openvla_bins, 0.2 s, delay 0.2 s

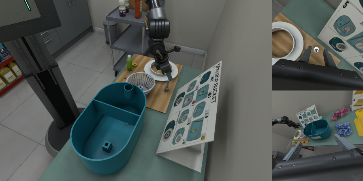R -466 -28 357, 83 34 44, -15 90 -42, 110. L 182 -82 859, 43 59 68, 5 74 -68, 40. Base. Camera 705, 0 -68 -74

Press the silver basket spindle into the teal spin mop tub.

128 128 128 128 128 128 255 128 138 138 128 128 128 94 128 128 128
